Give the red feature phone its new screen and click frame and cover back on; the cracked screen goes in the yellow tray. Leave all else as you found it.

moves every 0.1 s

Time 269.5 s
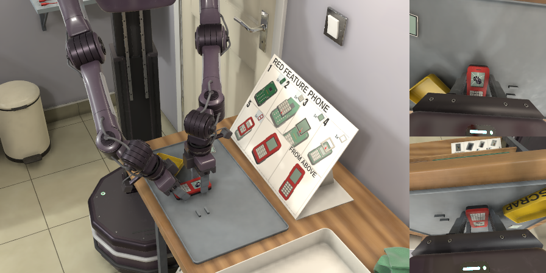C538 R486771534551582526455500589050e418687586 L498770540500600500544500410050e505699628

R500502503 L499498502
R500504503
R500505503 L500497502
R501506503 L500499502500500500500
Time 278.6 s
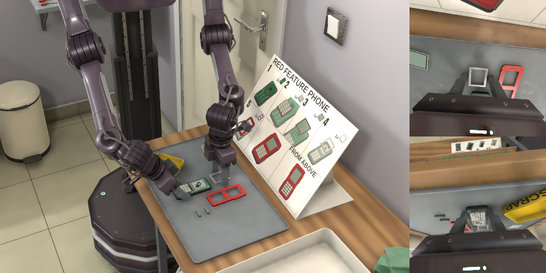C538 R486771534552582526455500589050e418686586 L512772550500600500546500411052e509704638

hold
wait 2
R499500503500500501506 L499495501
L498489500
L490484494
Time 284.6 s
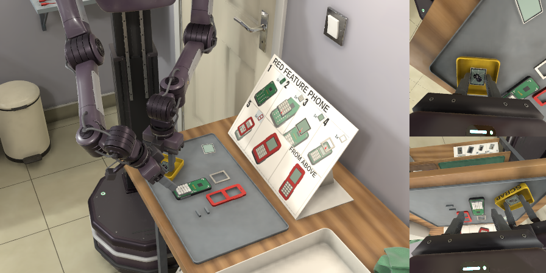C538 R477757530551582526455500589063e417689588 L472770558500600500591500459035e496706645

L500502502
L500500501
hold
hold
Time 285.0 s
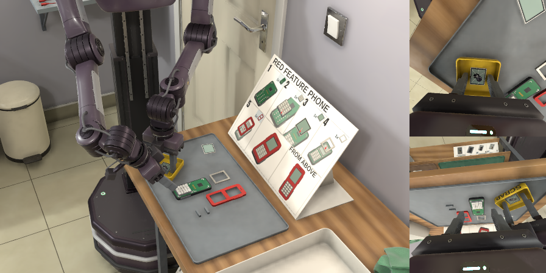C538 R477757530551582526455500589063e417689588 L472771558500600500591500459045e496706645

hold
L500495501
L501489502500499500500
L504481504500495500500
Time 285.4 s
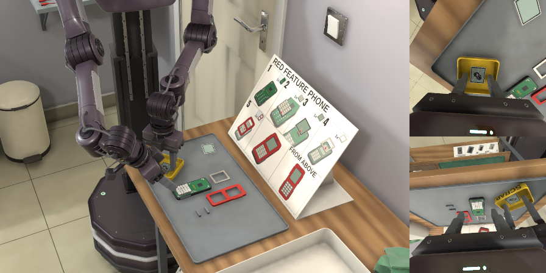C538 R477757530551582526455500589063e417689588 L472768558500600500592500461045e496707646

L510476507500489500503
L521482515500485500500
L531492523500483500500
L535498527500482500500
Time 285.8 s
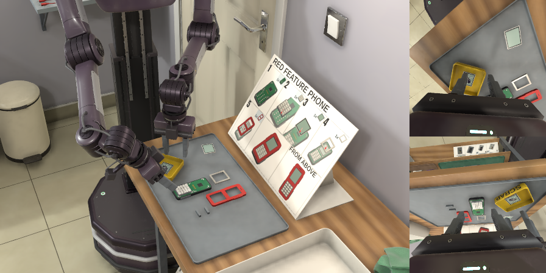C538 R477757530551582526455500589063e417689588 L482762566500600499599500483048e499709654

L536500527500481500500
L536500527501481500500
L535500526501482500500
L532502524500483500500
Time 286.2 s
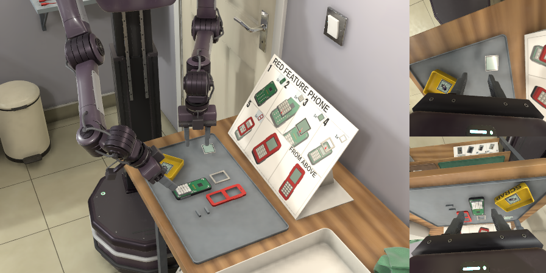C538 R477757530551582526455500589063e417689588 L497762577500600500599500511048e501710667

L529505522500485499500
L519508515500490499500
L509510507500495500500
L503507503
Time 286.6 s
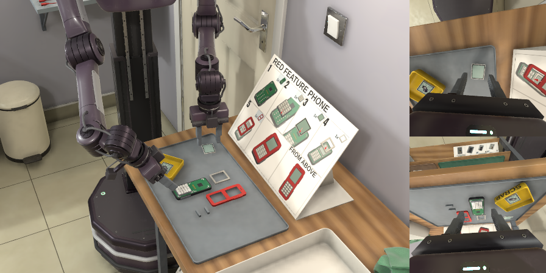C538 R477757530551582526455500589063e417689588 L504766583500600500597500524048e501709674

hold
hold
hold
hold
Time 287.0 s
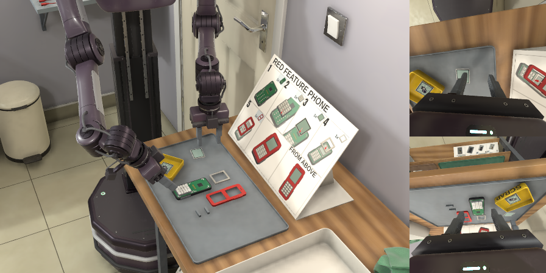C538 R477757530551582526455500589063e417689588 L504766583500600500597500524048e501709674

hold
hold
L496500499500503500500
L493500497500507500500
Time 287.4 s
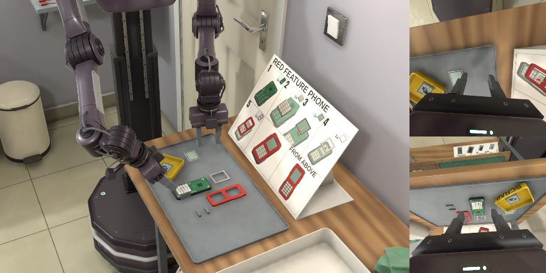C538 R477757530551582526455500589063e417689588 L504766582500600500598500521048e501709673

L493499497500513500500
L495499498500517500500
L496499499500519500500
L496499499500519500500
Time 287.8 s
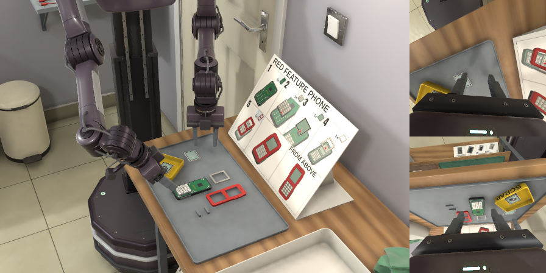C538 R477757530551582526455500589063e417689588 L502766581500600500600500495048e501709672

L496499499500519500500
L496500499500519500500
L496500499500519500500
L496499499500519500500
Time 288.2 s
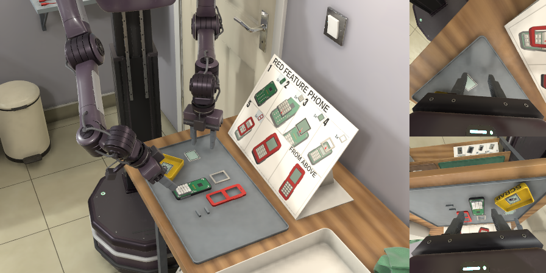C538 R477757530551582526455500589063e417689588 L500766580500600500595500470048e501709671

L496499499500519500500
L496499499500519500500
L496499499500519500500
L496499499499519500500
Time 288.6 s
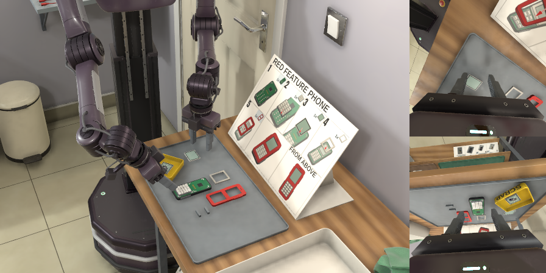C538 R477757530551582526455500589063e417689588 L498766579500600500580500440048e500709669

L496500499499519500500
L496500499500519500500
L496499498500518500500
L496499498500518500500
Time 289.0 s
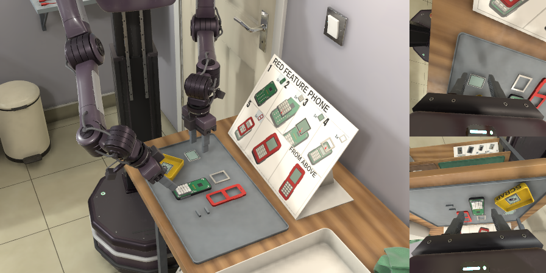C538 R477757530551582526455500589063e417689588 L497766578500600500563500422048e500710668

L496499499500519500500
L496499499500518500500
L493500498500513500500
L491500496500507500500
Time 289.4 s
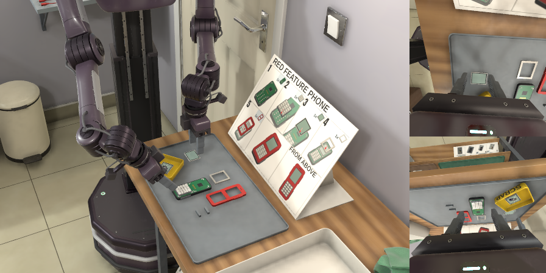C538 R477757530551582526455500589063e417689588 L494766577500600500540500408048e500710666

L494499497500503500500
hold
hold
hold
L497505497500497500500
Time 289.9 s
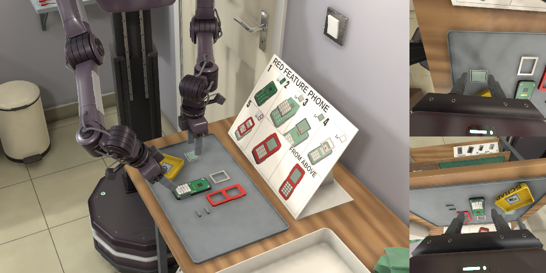C538 R477757530551582526455500589063e417689588 L493766576500600500539500408048e500710665

L494511493500496500500
L496512494500496500500
L498510497
L499508500
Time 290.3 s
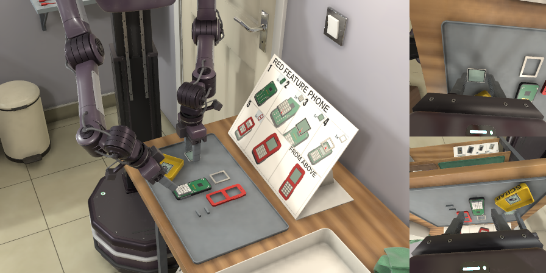C538 R477757530551582526455500589063e417689588 L492771574500600501543500410048e502709662

L500504501
L500502501
hold
hold
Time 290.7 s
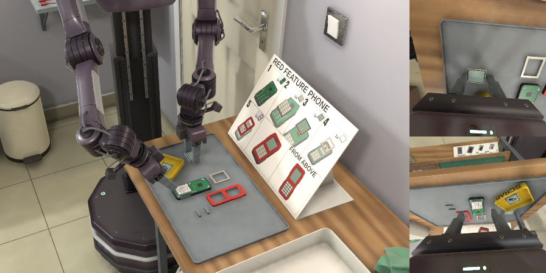C538 R477757530551582526455500589063e417689588 L492772573500600500543500410048e502709662

L500502501500500500496
hold
hold
hold
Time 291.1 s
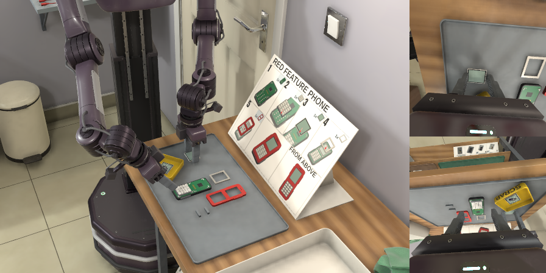C538 R477756530551582526455500589063e417689588 L492772574500600501543501410045e501709661

L500502501499500500496
hold
L501502501499499499496
hold
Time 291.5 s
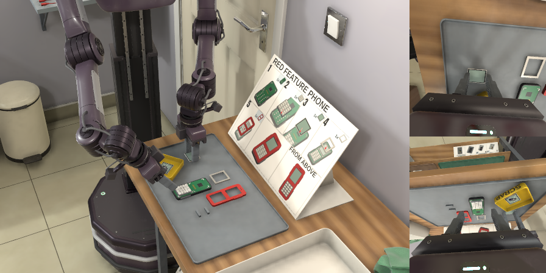C538 R477757530551582526455500589063e417688588 L491771573500600500544500410037e502709662

L501502501500500500496
hold
L500502501500500500496
hold
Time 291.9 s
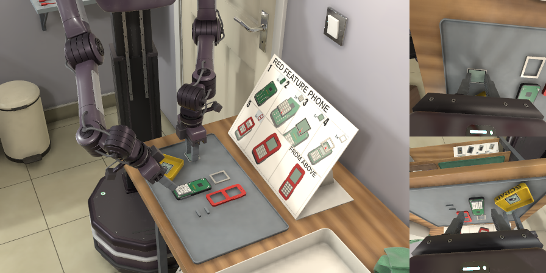C538 R477757530551582526455500589063e417688588 L492771573500600500544500410030e502709662

L500502502500500500496
hold
L500502502500500500496
hold
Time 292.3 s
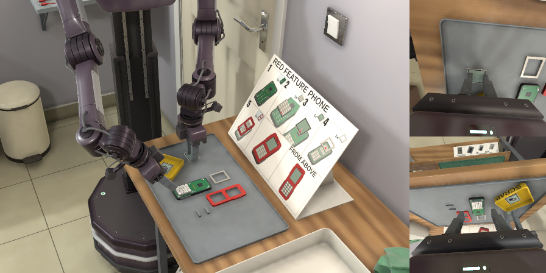C538 R477757530551582526455500589063e417689588 L492771573500600500544500410023e502709662

L500502502500500500496
hold
L500503502500500500496
hold
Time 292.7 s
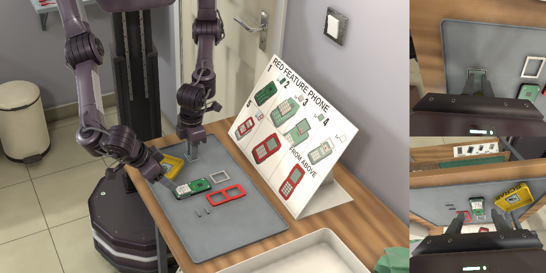C538 R477757530551582526455500589063e417689588 L492771573500600500544500410016e502709662

L500502501500500500496
hold
L501502500500500500497
hold
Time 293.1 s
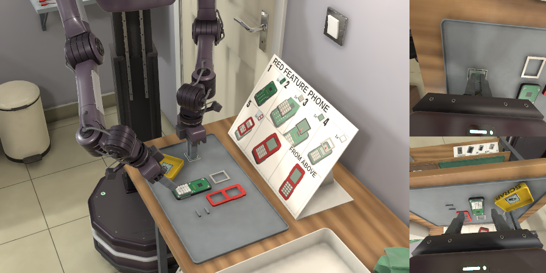C538 R477756530551582526455500589063e417688588 L491771574500600500544500410009e502709662

L501502501500500500497
hold
L500502501500500500497
hold
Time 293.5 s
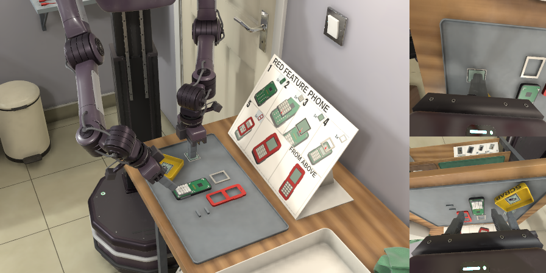C538 R477756530551582526455500589063e417688588 L492771573500600500544500410000e502709662

hold
L500499502
L500496502500498500540
L500494501500486500540
L500494501499473500540
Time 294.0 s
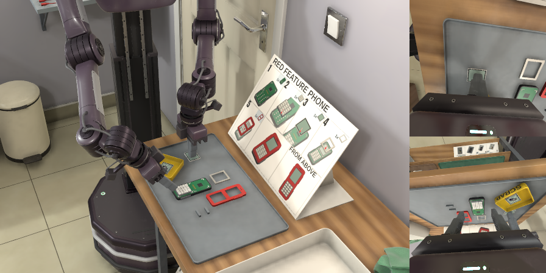C538 R477757530551582526455500589063e417689588 L492770574500600500552500415000e501710662

L499495502499466500540
L499496502500465500540
L500496501500465500537
L500496501500465500500
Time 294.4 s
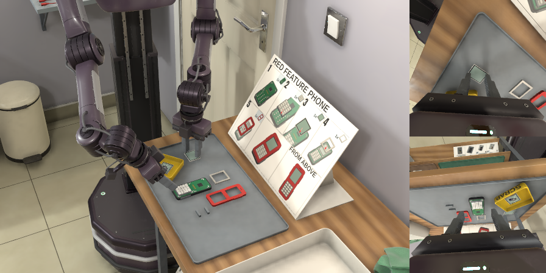C538 R477756530551582526455500589063e417689588 L492769574500600500584500446032e501710664

L500497501500465500500
L500497502500465500500
L499496502500465500500
L499496501500465500500
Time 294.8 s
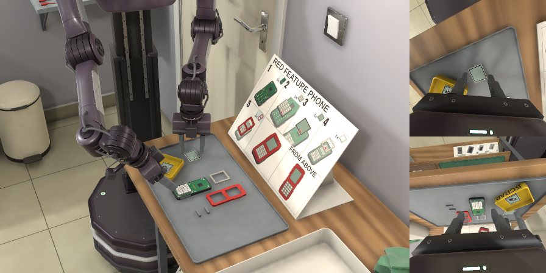C538 R477757530551582526455500589063e417689588 L491767574500600500600500504047e501710665

L500496501500466499500
L500496501500469499500
L500497501500481500500
hold
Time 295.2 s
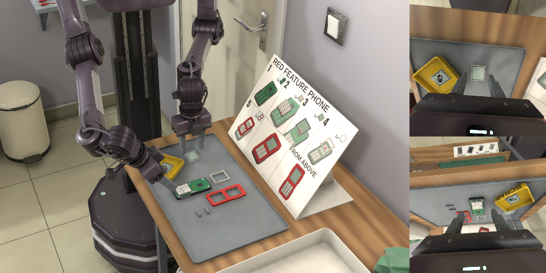C538 R477757530551582526455500589063e417689588 L492766574500600500589500546047e502710664

hold
L500506501
L500512501
L500512501
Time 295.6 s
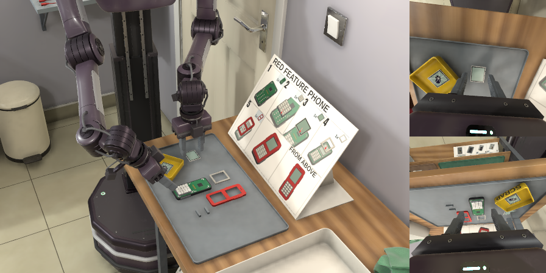C538 R477757530551582526455500589063e417689588 L492769574500600500589500546047e501710664

L500509501
L500506501
L500504501
hold
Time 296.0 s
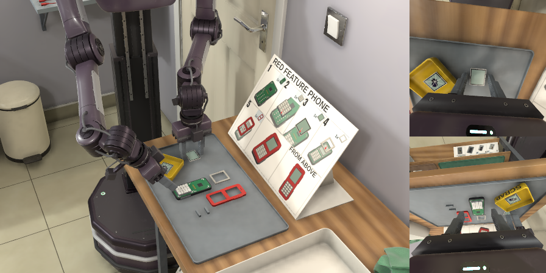C538 R477757530551582526455500589063e417689588 L492772574500600500589500546047e500710664

hold
L499499501499500500496
hold
L500500501
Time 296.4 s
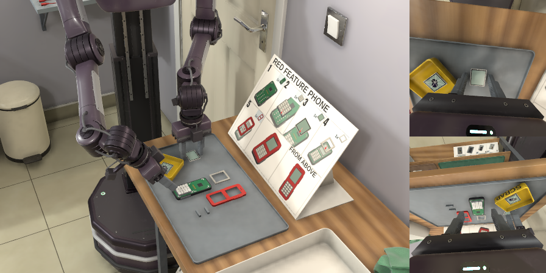C538 R477757530551582526455500589063e417689588 L491772574500600500589500546043e500710664

L501500501500500500496
hold
L499499501500500500496
hold
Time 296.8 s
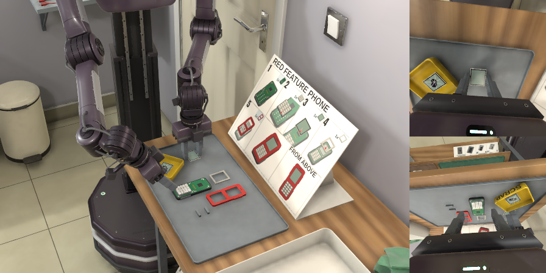C538 R477757530551582526455500589063e417689588 L492772574500600500589500546036e500710664

L500499501500500500496
hold
hold
hold
hold
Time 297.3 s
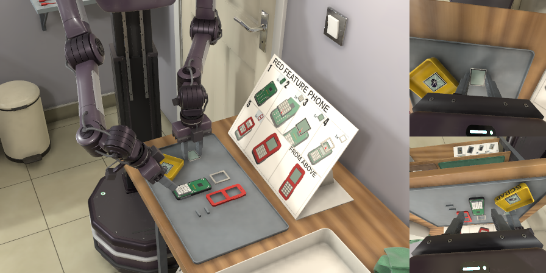C538 R477757530551582526455500589063e417689588 L492772574500600500589500546035e500710664

L500495500500502500500
L500490500500504500500
L500487497500509500500
L501487494500514500500
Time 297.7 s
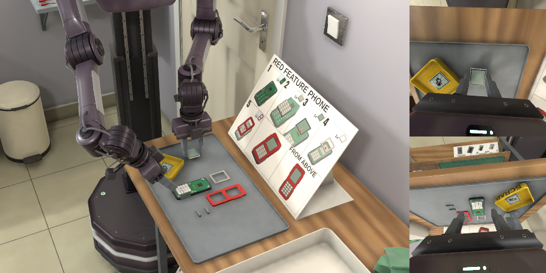C538 R477757530551582526455500589063e417689588 L492768573500600500593500536035e501710664

L502489491500517500500
L501492489500518500500
L501494488500518500500
L502496487500518500500
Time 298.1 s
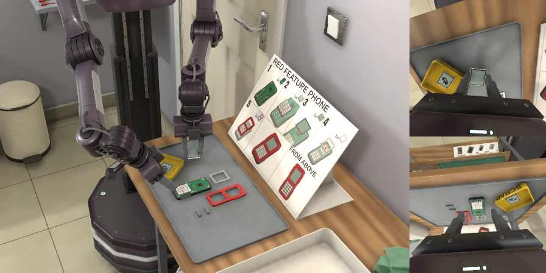C538 R477757530551582526455500589063e417689588 L493765568500600500600500510035e501709659

L502497487500518500500
L502497487500518500500
L502498487500518500500
L502498487499518500500
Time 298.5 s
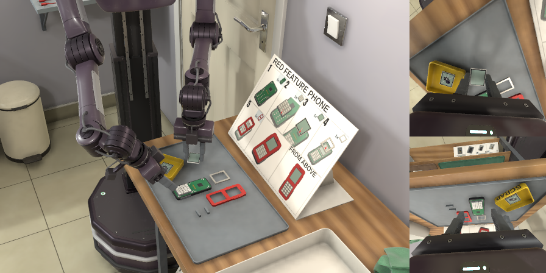C538 R477757530551582526455500589063e417689588 L494764562500600500598500482035e500708653

L502499486499518500500
L501499487500518500500
L502499487500518500500
L502499486500518500500
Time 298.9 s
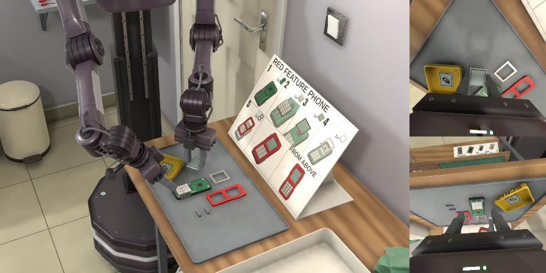C538 R477757530551582526455500589063e417689588 L495764556500600500591500458035e500707647

L502499486499518500500
L502499487499518500500
L502499488500518500500
L502499487500518500500
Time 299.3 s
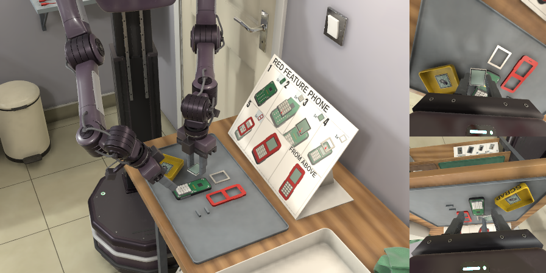C538 R477757530551582526455500589063e417689588 L496764550500600500576500435035e501705640

L502500487500518500500
L502500487500517500500
L502500486500517500500
L502501487499517500500
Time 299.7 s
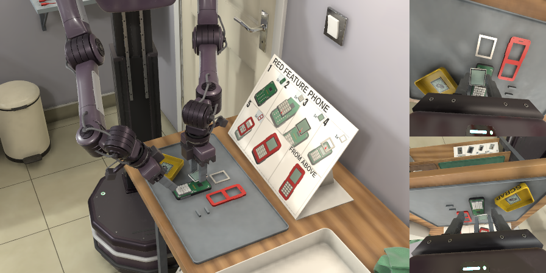C538 R477757530551582526455500589063e417689588 L497765542500600500553500415035e503702633

L501503489499512500500
L501504492500507500500
hold
hold
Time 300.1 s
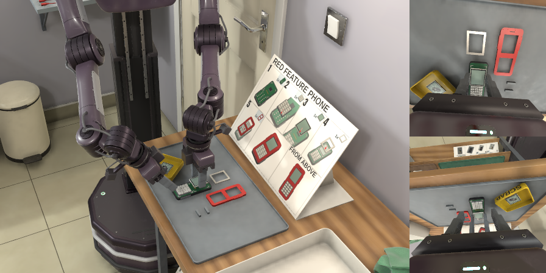C538 R477757530551582526455500589063e417689588 L497766539500600500545500410035e504699628

hold
L501499501
hold
L500500501
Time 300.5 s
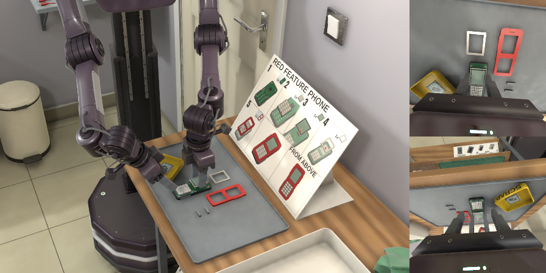C538 R477757530551582526455500589063e417689588 L497766539500600500545500411035e504699628

L500504501
L501509501
L501508501
L500504501500500500510
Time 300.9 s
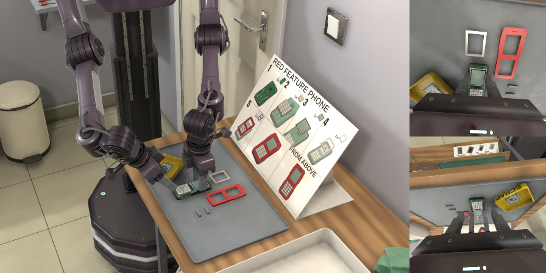C538 R477757530551582526455500589063e417689588 L498770539500600500545500411035e505699627

L499502501
hold
hold
hold
hold
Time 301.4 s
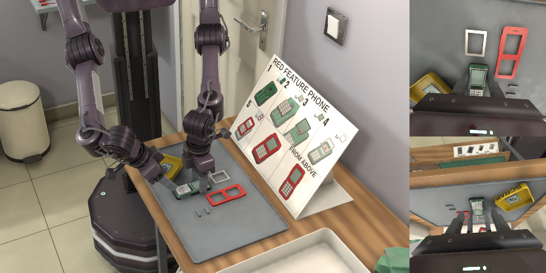C538 R477757530551582526455500589063e417689588 L497770539500600500545500411045e505699627

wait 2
L501495502
L503491503500500500507
L511489508
L521491515
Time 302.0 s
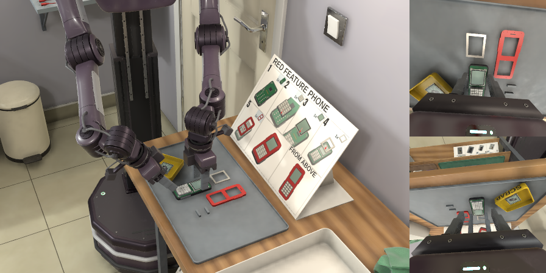C538 R477757530551582526455500589063e417689588 L500767541500600500545500411045e505700629

L527495520
L528497521
L523499517
L515500511
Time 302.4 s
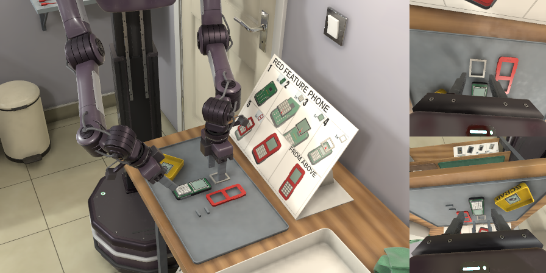C538 R477757530551582526455500589063e417689588 L511766549500600500545500411052e507704637

L506499505
L501499502
hold
hold
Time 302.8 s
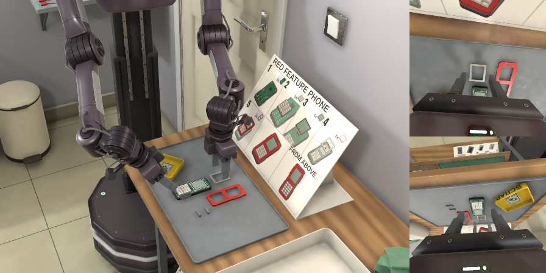C538 R477757530551582526455500589063e417689588 L512766550500600500545500411052e507704638

L500507501499500500500
L500514501
L500513502
L499508501
